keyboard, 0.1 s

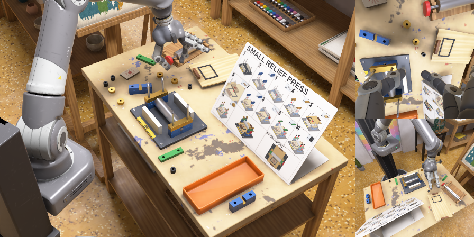R -15 1143 1438, 19 98 0, 88 -17 44, 36, tips 0 -34 176, 30 124 157, 0 25 178, -30 122 160. Base. Camera 1305, 0 71 71, 100 0 0

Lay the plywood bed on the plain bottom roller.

> d6 f6 w7 l1 x9 thumb 0 -7 0 middle 0 -2 -1
